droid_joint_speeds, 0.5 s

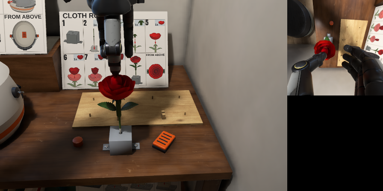R joints -40 37 -56 101 -142 -58 133, 724 6 265, 6 2 -100, 96 28 6, 50, tips 0 -39 177, 30 34 178, 0 34 178, -30 35 178. Torso joints 513. Base. Camera 257 -170 482, 81 19 -55, 23 -97 1

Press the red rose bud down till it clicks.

[-0.07, -0.04, -0.03, 0.10, -0.01, 0.05, -0.01, 0.69, 0.000, 0.000, 0.000, 0.000, 0.000, 0.000, 0.000, 0.000, 0.000, 0.000, 0.000, 0.000, 0.000, 0.000, 0.000, 0.000]
